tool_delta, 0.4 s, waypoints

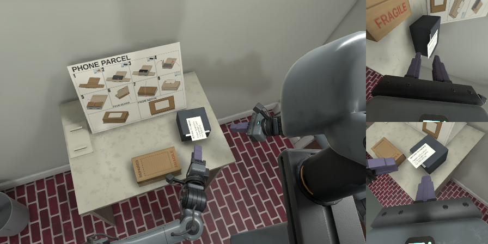R 265 871 420, -68 69 25, 34 0 94, 0. L 126 929 341, 11 37 92, 14 -92 35, 30. Base. Camera 1826, 7 89 45, 100 -8 0

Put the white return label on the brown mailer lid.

R499499500500500500501 L472503512496514474500 B500500500
